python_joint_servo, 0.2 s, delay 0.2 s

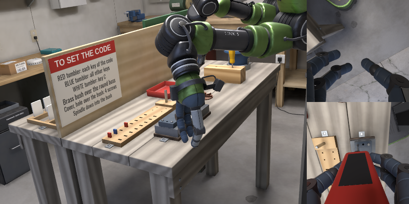R joints -40 -16 124 -34 -87 -124, 351 -72 192, 0 0 -100, -93 35 0, 35, tips 0 -26 144, 12 26 146, -12 26 146. L joints 32 -14 115 -40 -97 -100, 290 437 151, 0 0 -100, -49 87 0, 24, tips 0 14 145, 12 -38 146, -12 -16 146. Torso joints 776. Base. Camera 197 1098 490, 24 -91 -34, -97 -22 -10
right.servo_j([-0.702, -0.283, 2.164, -0.598, -1.511, -2.156])
right.gripper.move(0.035)
right.move_thumb(0.000, -0.026, 0.144)
right.move_index(0.012, 0.026, 0.146)
right.move_middle(-0.012, 0.026, 0.146)
left.servo_j([0.561, -0.246, 2.013, -0.703, -1.686, -1.739])
left.gripper.move(0.024)
left.move_thumb(0.000, 0.014, 0.145)
left.move_index(0.012, -0.038, 0.146)
left.move_middle(-0.012, -0.016, 0.146)
torso.move(0.776)
base.move(0.000, 0.000, 0.000)

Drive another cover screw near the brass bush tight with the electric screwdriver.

right.servo_j([-0.701, -0.285, 2.148, -0.602, -1.501, -2.140])
right.gripper.move(0.020)
right.move_thumb(0.000, 0.017, 0.119)
right.move_index(0.012, -0.009, 0.131)
right.move_middle(-0.012, -0.010, 0.130)
left.servo_j([0.560, -0.245, 2.014, -0.704, -1.689, -1.740])
left.gripper.move(0.025)
left.move_thumb(0.000, 0.015, 0.145)
left.move_index(0.012, -0.038, 0.147)
left.move_middle(-0.012, -0.017, 0.146)
